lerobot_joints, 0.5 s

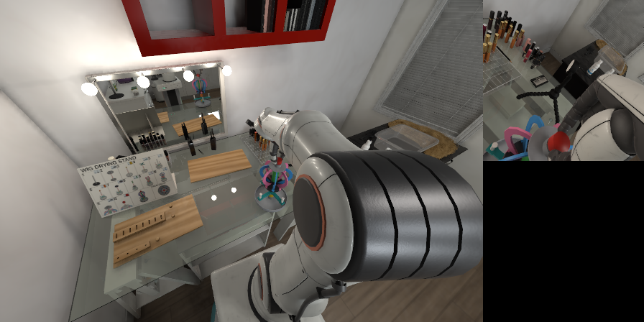R joints 18 -8 124 -55 54 62, 489 -235 343, 2 0 -100, 35 -94 1, 14, tips 20 41 176, 22 90 178, 10 64 89, -15 60 80, -31 59 72. Torso joints 557. Base. Camera 17 128 872, 68 -25 -69, -34 -94 0
{"j1.pos": 18.0, "j2.pos": -7.9, "j3.pos": 123.8, "j4.pos": -55.0, "j5.pos": 53.5, "j6.pos": 62.0, "grip.pos": 10, "thumb_x.pos": 20.2, "thumb_y.pos": 41.2, "thumb_z.pos": 176.2, "index_x.pos": 21.6, "index_y.pos": 89.6, "index_z.pos": 177.7, "middle_x.pos": 9.5, "middle_y.pos": 64.0, "middle_z.pos": 89.2, "ring_x.pos": -14.5, "ring_y.pos": 60.5, "ring_z.pos": 79.7, "little_x.pos": -31.2, "little_y.pos": 59.5, "little_z.pos": 72.4, "t1.pos": 557.3, "forward.pos": 0.0, "left.pos": 0.0, "turn_left.pos": 0.0}

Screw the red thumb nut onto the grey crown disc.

{"j1.pos": 12.9, "j2.pos": 4.1, "j3.pos": 111.2, "j4.pos": -64.2, "j5.pos": 84.3, "j6.pos": 84.2, "grip.pos": 0, "thumb_x.pos": 23.2, "thumb_y.pos": 56.2, "thumb_z.pos": 172.3, "index_x.pos": 23.5, "index_y.pos": 76.9, "index_z.pos": 174.1, "middle_x.pos": 9.5, "middle_y.pos": 64.2, "middle_z.pos": 89.4, "ring_x.pos": -14.0, "ring_y.pos": 60.2, "ring_z.pos": 79.4, "little_x.pos": -30.4, "little_y.pos": 59.1, "little_z.pos": 72.8, "t1.pos": 557.3, "forward.pos": 0.0, "left.pos": -0.1, "turn_left.pos": 0.0}
